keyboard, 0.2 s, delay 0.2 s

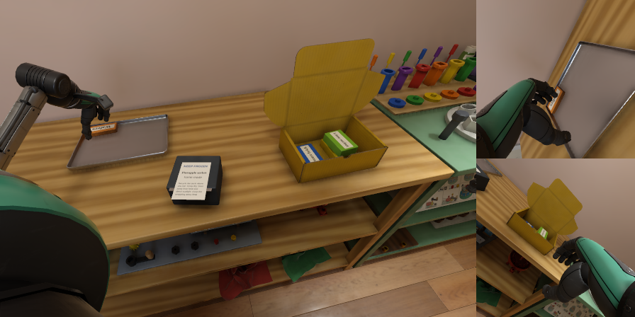R 390 309 183, -2 94 35, -28 -34 89, 55, tips 15 12 124, 21 82 125, 4 82 126, -13 82 122, -27 85 109. L -428 367 514, -34 94 3, -7 0 -100, 71, tips 15 -4 125, 21 -90 126, 4 -90 126, -13 -90 122, -28 -92 108. Base. Head 27 41. Camera 1340, -3 71 70, 100 4 0

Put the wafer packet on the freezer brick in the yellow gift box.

R> x1 L> a26 f10 w30 q6
